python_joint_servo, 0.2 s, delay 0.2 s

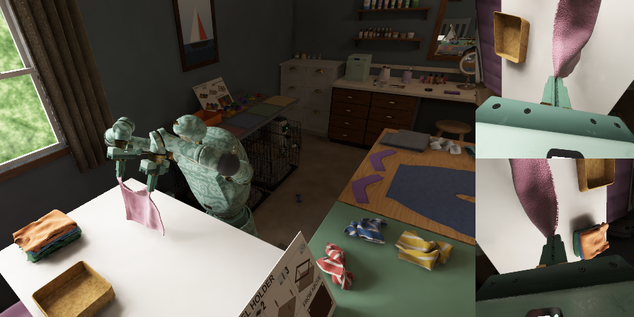R joints 135 36 -69 105 149 -136 33, 528 -145 275, 41 7 -91, 91 -3 41, 2. L joints 150 25 -89 99 144 -112 23, 525 63 273, 41 -7 -91, -91 -3 -41, 3. Torso joints 137. Base. Camera 1054 935 920, -69 -54 -49, -59 81 -6
right.servo_j([2.355, 0.627, -1.204, 1.829, 2.599, -2.372, 0.577])
right.gripper.move(0.002)
left.servo_j([2.626, 0.433, -1.554, 1.728, 2.509, -1.953, 0.407])
left.gripper.move(0.003)
torso.move(0.137)
base.move(0.000, 0.000, 0.000)

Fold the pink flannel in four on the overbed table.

right.servo_j([2.261, 0.590, -1.211, 1.739, 2.534, -2.376, 0.497])
right.gripper.move(0.001)
left.servo_j([2.530, 0.407, -1.571, 1.642, 2.465, -1.949, 0.333])
left.gripper.move(0.001)
